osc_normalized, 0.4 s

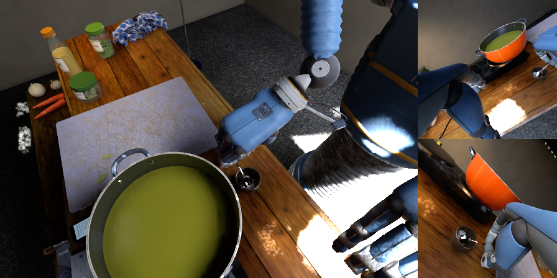R 759 -103 57, 25 -19 -95, 97 5 24, 0, tips 29 62 176, 33 85 179, 11 71 106, -18 67 94. L 643 215 189, 0 0 -100, -100 0 0, 154, tips 27 17 196, 37 -167 198, 7 -168 200, -22 -169 194. Camera 958 172 649, -24 -52 -82, -87 50 -6

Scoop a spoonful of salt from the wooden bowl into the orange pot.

[0.003, -0.017, -0.050, 0.338, 0.019, -0.003, 1.00, -0.001, -0.006, -0.004, 0.000, 0.000, 0.000, 0.000, -0.007, 0.016, 0.000, -0.008, 0.013, -0.001, -0.002, 0.001, 0.000, 0.000, 0.000, -1.00, 0.000, 0.000, 0.000, 0.000, 0.000, 0.000, 0.000, 0.000, 0.000, 0.000, 0.000, 0.000]
